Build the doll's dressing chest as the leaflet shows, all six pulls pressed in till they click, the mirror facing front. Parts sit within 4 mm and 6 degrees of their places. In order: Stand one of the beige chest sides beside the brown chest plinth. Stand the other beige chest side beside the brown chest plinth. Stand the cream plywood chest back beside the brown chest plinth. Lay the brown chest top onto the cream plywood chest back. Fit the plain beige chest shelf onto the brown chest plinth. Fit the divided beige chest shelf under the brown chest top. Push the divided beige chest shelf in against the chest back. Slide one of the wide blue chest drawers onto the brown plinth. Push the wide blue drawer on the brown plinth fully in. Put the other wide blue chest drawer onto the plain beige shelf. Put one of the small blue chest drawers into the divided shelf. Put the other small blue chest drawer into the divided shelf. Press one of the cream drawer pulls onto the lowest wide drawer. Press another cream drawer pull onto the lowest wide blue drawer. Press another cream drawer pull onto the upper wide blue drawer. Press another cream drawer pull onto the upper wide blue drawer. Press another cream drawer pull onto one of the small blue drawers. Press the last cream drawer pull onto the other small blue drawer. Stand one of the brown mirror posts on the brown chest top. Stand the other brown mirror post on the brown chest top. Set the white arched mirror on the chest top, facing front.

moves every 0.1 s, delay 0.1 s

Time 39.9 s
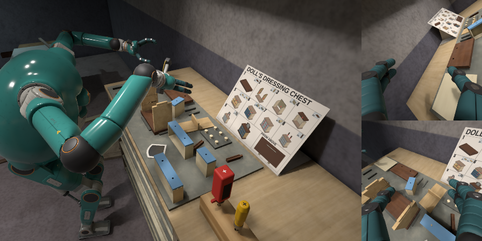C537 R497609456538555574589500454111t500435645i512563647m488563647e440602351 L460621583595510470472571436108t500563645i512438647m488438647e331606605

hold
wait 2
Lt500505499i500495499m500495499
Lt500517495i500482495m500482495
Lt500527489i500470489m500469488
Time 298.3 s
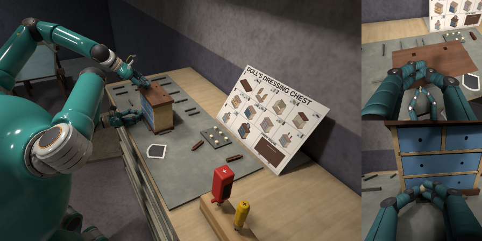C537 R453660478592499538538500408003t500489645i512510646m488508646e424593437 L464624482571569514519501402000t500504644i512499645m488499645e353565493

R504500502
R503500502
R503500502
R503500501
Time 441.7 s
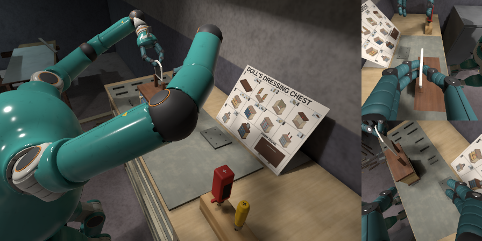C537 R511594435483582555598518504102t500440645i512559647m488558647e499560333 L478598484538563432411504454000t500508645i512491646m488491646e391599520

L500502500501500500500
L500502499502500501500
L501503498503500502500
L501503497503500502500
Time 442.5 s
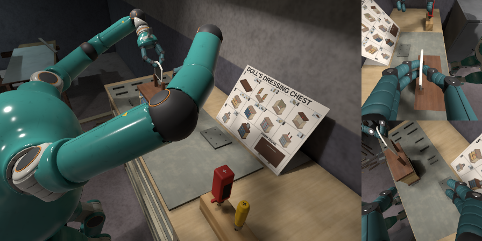C537 R511594435483582555598518504102t500440645i512559647m488558647e499560333 L478599483537567436411505454000t500508645i512490646m488491646e392598520

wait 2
L500498500
L500494500
L500491500
L500490499t500485493m500515493
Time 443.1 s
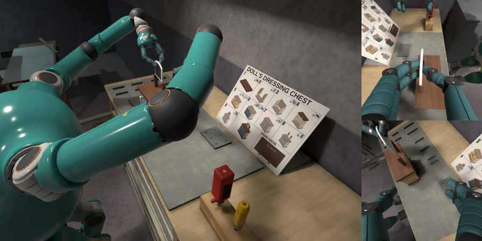C537 R511594435483582555598518504102t500440645i512559647m488558647e499560333 L478598483537567436411505454000t500508645i512491646m488491647e393597519

L500494499
L500498500
hold
hold
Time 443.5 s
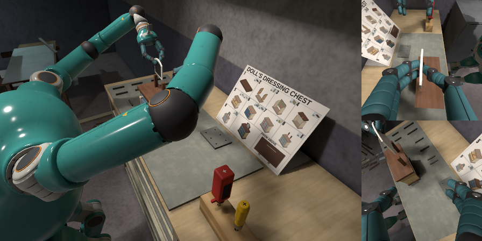C537 R511593435483582555598518504102t500440645i512559647m488558647e499559333 L478596483537567436411505454000t500508645i512491646m488491646e394596519

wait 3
L500502500499500499500
L500503500497500498500
L500503500495500498500
L500503500495501498500
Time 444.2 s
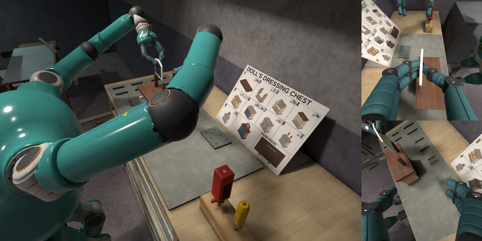C537 R511593435483582555598518504102t500440645i512559647m488558647e499560333 L478596483538564434411505454000t500508645i512491646m488491646e392598520

hold
L500501500499500500500
hold
hold
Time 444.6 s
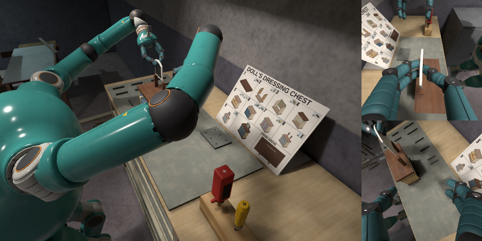C537 R511594435483582555598518504102t500440645i512559647m488558647e499560333 L478597483539561431411504454000t500508645i512491646m488491646e392599520

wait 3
L500500502497500498500
L500501503495500497500
L499502503496500498500
hold
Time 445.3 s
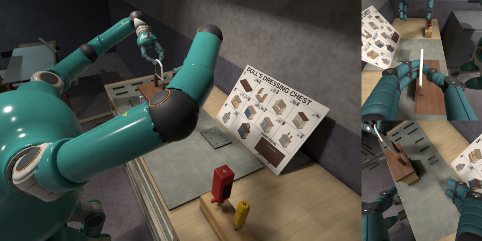C537 R511594435483582555598518504102t500440645i512559647m488558647e499560333 L478597484540557429411505454000t500508645i512491646m488491646e390601520

L500501499
L500502499
L500503500
hold
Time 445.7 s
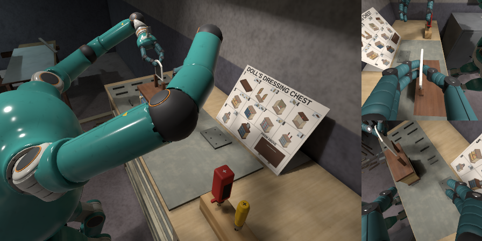C537 R511594435483582555598518504102t500440645i512559647m488558647e499560333 L478598484540557428411505454000t500508645i512491646m488491646e390601520

L500502501t500486493i500511495m500516492
hold
L500501501501500500500
L500501500502500501500
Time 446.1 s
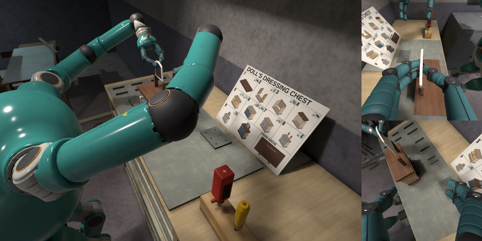C537 R511594435483582555598518504102t500440645i512559647m488558647e499560333 L478599484540557428411505454000t500508645i512491646m488492646e390601520

L500501499502500501500
L501502498502500502500
L501502497503500502500
L501502498503500501500
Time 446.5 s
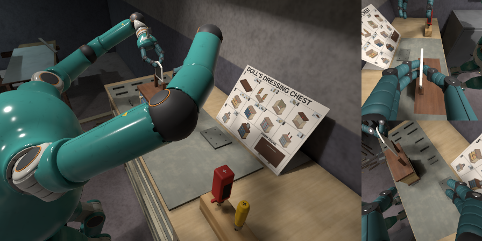C537 R511593435483582555598518504102t500440645i512559647m488558647e499559333 L478599484539560430411504454000t500508645i512491646m488492646e391600520

L501502499
hold
hold
hold
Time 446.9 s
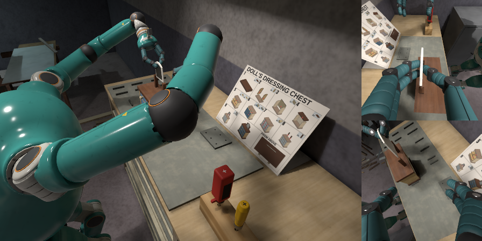C537 R511594435483582555598518504102t500440645i512559647m488558647e499560333 L478600483539561431411505454000t500508645i512491646m488492646e391600520

hold
L500497500
L500494500
L500492500
L500492500500500499500
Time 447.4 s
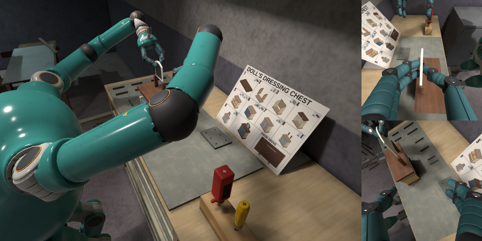C537 R511594435483582555598518504102t500440645i512559647m488558647e499560333 L478598483539562431411505454000t500508645i512491646m488492646e392599520

hold
hold
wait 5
L499501501
L498502502
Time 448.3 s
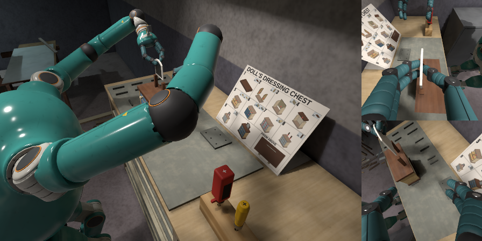C537 R511593435483582555598518504102t500440645i512559647m488558647e499559333 L478597483539561431411505454000t500508645i512491646m488492646e392599520

hold
L500501500
L500502500
hold
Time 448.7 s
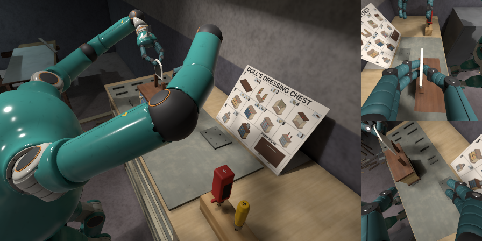C537 R511593435483582555598518504102t500440645i512559647m488558647e499560333 L478597484539561431411505454000t500508645i512491646m488492646e391600520

L500502500
L500502500
L500502501
L499501501
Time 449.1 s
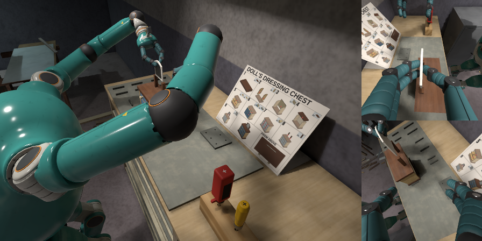C537 R511594435483582555598518504102t500440645i512559647m488558647e499560333 L478598484539561431411506454000t500508645i512491646m488492646e391600520

L499501501500500501500
L500501500501500501500
L501502498502500501500
L501502497503500502500
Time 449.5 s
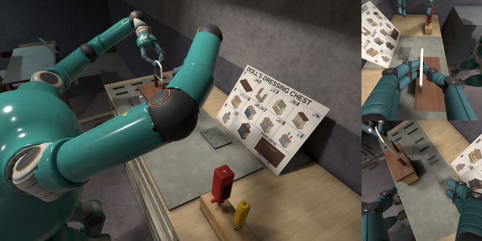C537 R511594435483582555598518504102t500440645i512559647m488558647e499560333 L478599484539563432411505454000t500508645i512491646m488492646e391600520

L501501498503500502500
L501501498503500501500
L501501499
hold
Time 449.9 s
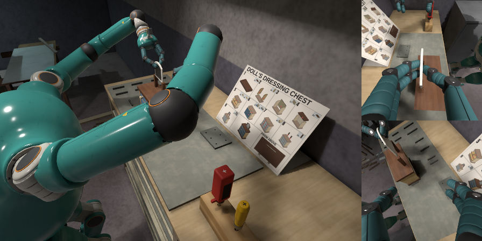C537 R511594435483582555598518504102t500440645i512559647m488558647e499559333 L478599483537566435411505454000t500508645i512491646m488492646e392599520

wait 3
L500500500499500500500
L500500501498500499500
L500501502498500499500
L499502502
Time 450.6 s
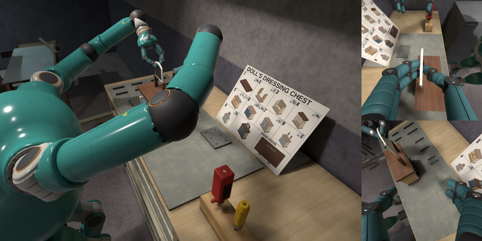C537 R511594435483582555598518504102t500440645i512559647m488558647e499560333 L478599483538564434411505454000t500508645i512491646m488492646e392599520

L500503501
L500504500
L500505500
L500505500
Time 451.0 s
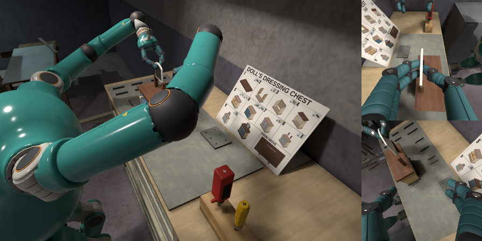C537 R511594435483582555598518504102t500440645i512559647m488558647e499560333 L478601484538564433411505454000t500508645i512491646m488492646e391600520

L500505500
L500505500
L500505500
L500505500
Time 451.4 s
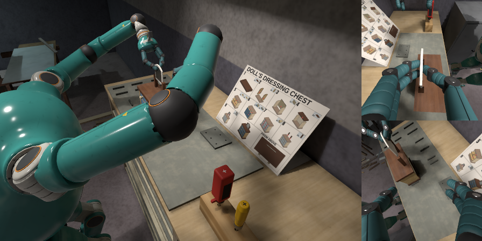C537 R511594435483582555598518504102t500440645i512559647m488558647e499560333 L478603484538564433411505454000t500508645i512491646m488492646e391601520

L500505500
L500505500
L500506500
L500506500i500510496m500516491
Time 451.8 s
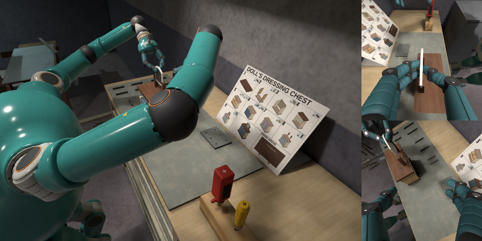C537 R511594435483582555598518504102t500440645i512559647m488558647e499560333 L478605484538564433411505454000t500508645i512491646m488492646e390602520

L500505500
L500505500
L500506500e496500500
L500506500e496500500
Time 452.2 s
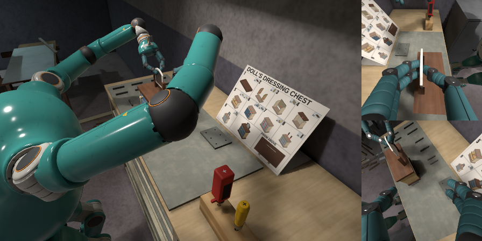C537 R511594435483582555598518504102t500440645i512559647m488558647e499559333 L478608484538564433411505454000t500508645i512491646m488492646e389603520

L500505500e496499501
L500506500e497501501
L500504500e499504500
L500503500e497501500
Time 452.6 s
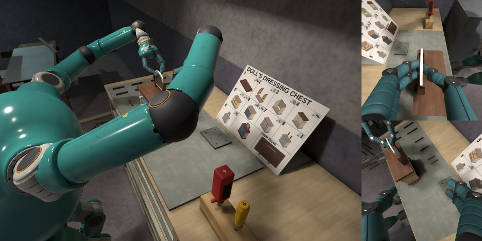C537 R511594435483582554598518504102t500440645i512559647m488558647e499559333 L478610484538564433411505454000t500508645i512491646m488492646e388603521

L500507500e499503500
L500506501e499503500
L500505500
L500506500
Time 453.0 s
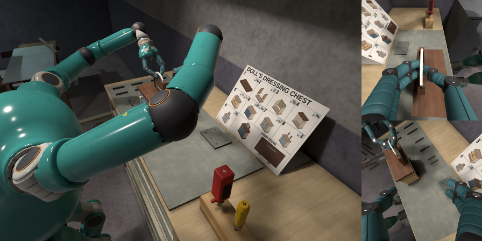C537 R511593435483582555598518504102t500440645i512559647m488558647e499559333 L478612484538564433411505454000t500508645i512491646m488492646e387604521

L500504500
L500502500
hold
hold
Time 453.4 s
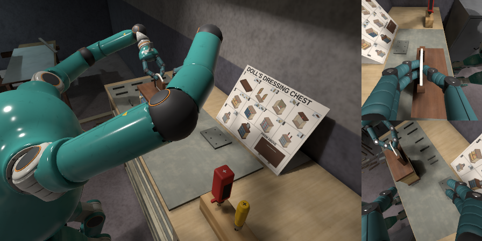C537 R511594435483582555598518504102t500440645i512559647m488558647e499559333 L478614484538564433411505454000t500508645i512491646m488492646e387605521

Lt500489495i500508497m500512495
Lt500496498i500503499m500504498
Lt500501500i500499500m500499500
Lt500502500i500498500m500498500
Lt500503500i500497500m500497500
Lt500504500i500496500m500496500
Lt500513500i500488500m500488500
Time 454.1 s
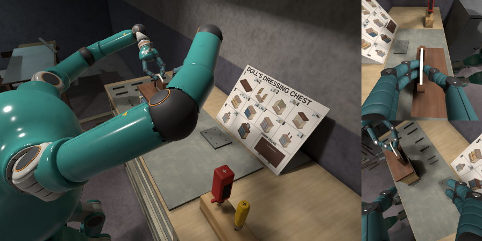C537 R511594435483582555598518504102t500440645i512559647m488558647e499559333 L478614484538564433411505454007t500512646i512487646m488489646e387605521

Li500490500
hold
hold
hold
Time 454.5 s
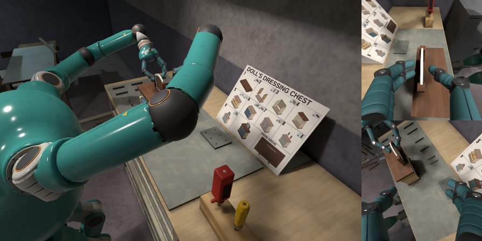C537 R511594435483582555598518504102t500440645i512559647m488558647e499559333 L478614484538564433411505454029t500524646i512478646m488478646e387604521

hold
R500499500500499500500t500503500i500497500m500498500 L499499501
R501493500502495498500t500506500i500498500 L498496504
R500487500504489496500t500503500i500498500m500498500 L496491508t500504499i500496500m500496500
R497480498508480492500t500504500i500498500m500498500 L491487515502498500500t500512499i500488500m500487500
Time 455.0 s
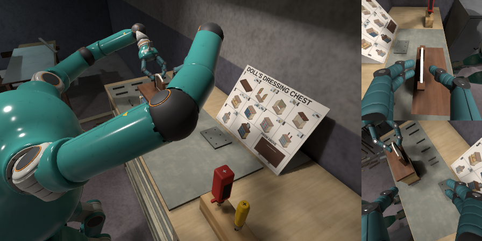C537 R511591435481581556598515512096t500444645i512557647m488557647e499560334 L477612485538564433411505454030t500524646i512477646m488477646e387604521

R491476496512472489500t500498500i500500499m500499500 L486487522505496501500t500504500i500496500m500496501
R480482492515469487500t500503501i500496501m500496501 L483496528512493503500t500509500i500491500m500491500
R469493490516469486500t500498500i500499500m500499500e504511479 L481508531518489504500t500508500i500492500m500492500
R465500488517469486500i500500501m500501500e504513477 L478516535523485505500t500508500
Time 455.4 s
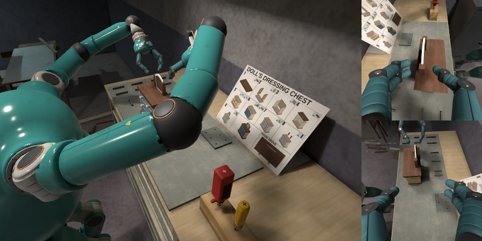C537 R503584432470573561584490553093t500445646i512555647m488554647e501564328 L471611497542575449416510446051t500535645i512467647m488467647e378597521

R465504488517468486500i500501500e505517480 L476520538526483506500
R474514491518470486500m500501500e507522484 L478518536524485505500
R485523495518473487500e508526487 L482516530520487504500
R493523498514479490500 L487512521515491504500
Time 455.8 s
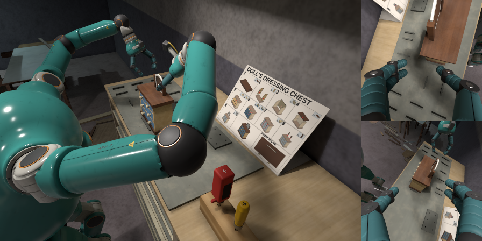C537 R491589428458565564550458576096t500443645i512555647m488556647e503573321 L461618513543589487428525435059t500539645i512463647m488462646e365587519

R498518499510486493500 L491508513510494503500
R499510500505493497500 L496504507
hold
R500500500500500500500 L500500500500500500500
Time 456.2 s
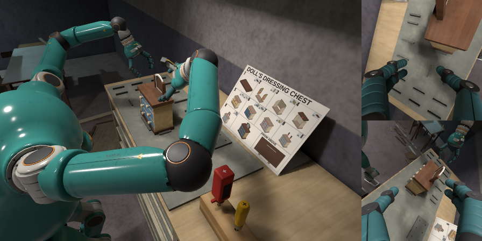C537 R490593428453561564537448577096t500443645i512556647m488556647e505577320 L459621517541591498431529434059t500539645i512462647m488462646e362586518

hold
hold
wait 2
L498494504t500508500i500491500m500491500
L495488509t500504500i500496500m500496500
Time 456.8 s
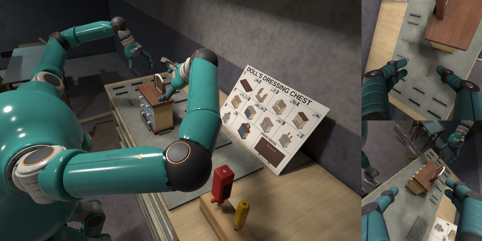C537 R491593428453561564537448577096t500443645i512556647m488556647e505577320 L458620517541591498431529434062t500540645i512461647m488461646e362585518

L491478517t500511500i500489500m500489500
L489470523t500511500i500489500m500489500
L487467526
L488469526t500505500m500495500
